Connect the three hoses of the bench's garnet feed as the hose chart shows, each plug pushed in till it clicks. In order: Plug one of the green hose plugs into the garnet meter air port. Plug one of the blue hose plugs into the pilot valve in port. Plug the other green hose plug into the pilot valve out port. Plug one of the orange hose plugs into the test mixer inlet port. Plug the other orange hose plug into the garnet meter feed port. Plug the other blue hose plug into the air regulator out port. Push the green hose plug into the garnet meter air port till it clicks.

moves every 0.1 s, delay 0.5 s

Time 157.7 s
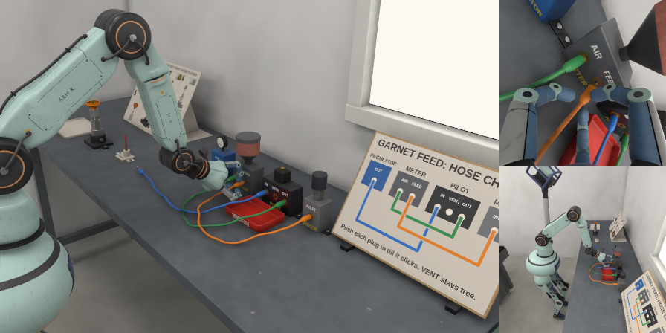C524 R491659568562560550578460451026t500479633i518510633m482510633e430539520

Ri499500500m504498500
Rt500504500i500500499m504497500
Rt500504500m504497500
Rt500504500m504497500
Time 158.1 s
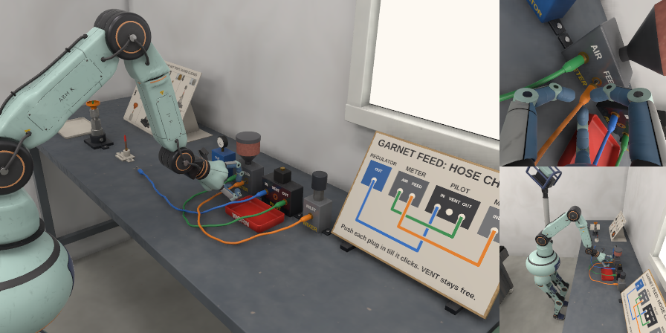C524 R491659568562560550578460451024t500480633i518510633m483510633e430540520

R500500501t500504500m505498500
R500499501t500504500m505498500
R501498501t500499500m501500500
R502497501t500509494i487492492m512493490
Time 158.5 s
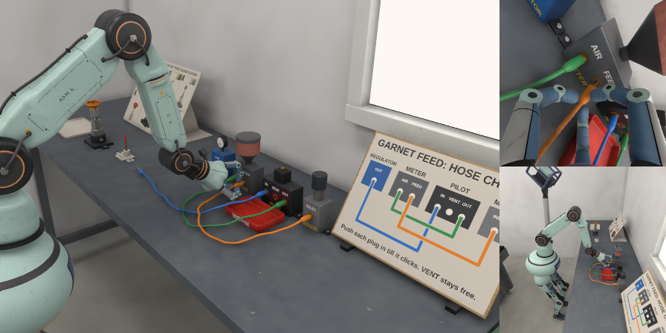C524 R491660568562560550578460451017t500486633i518510633m488507633e430540520

R503498502t500517486i477487481m522487477
R504500503t500524478i470483469m529484464
R506500505t500523479i471483470m529484465
R508500507i472484474m529484466
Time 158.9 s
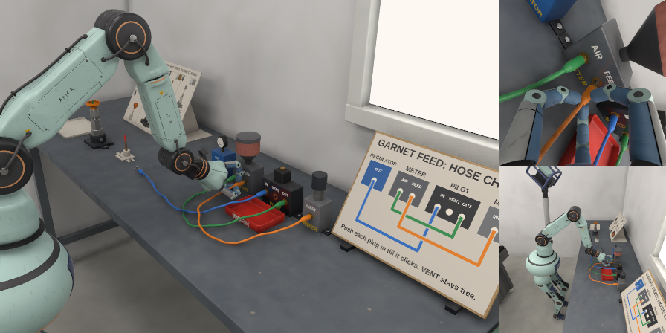C524 R491659568562560550578460452012t500489633i518510633m491505634e430539520

R510500508i475486480
R512498510t500522481i489494499
R514497511i493496503
R514497511t500523481i493496501
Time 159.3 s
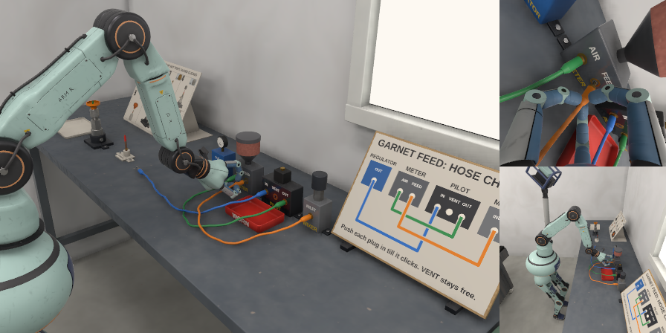C524 R492659569562560550578460452008t500490632i513507626m491504632e430539520

R511497508t500524480i492495499m530483466
R510497507
R506497504
R502497501
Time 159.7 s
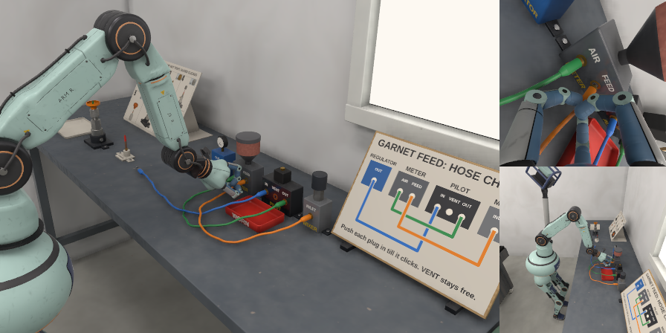C524 R494659571562560550578460452000t500491631i498499616m492504632e430541521

R500498500t500525478i491495497m531483464
R499498499t500525477i490494495m531482463
R500498499
Rt500525476i489493493m532481461
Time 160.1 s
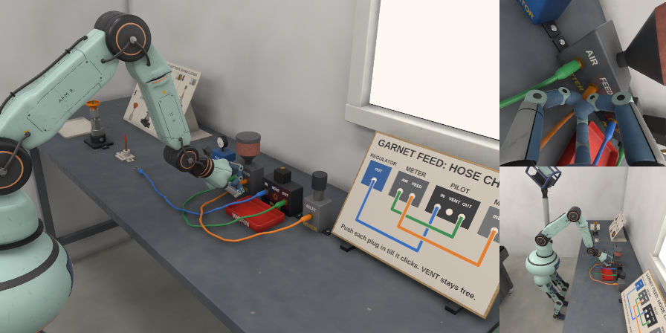C524 R494659571562561550578460452000t500491632i497498617m492504633e430540521

Ri489493492
Rt500526475
Rt500525475m532481461
R500499500t500518483i496497499m525485473
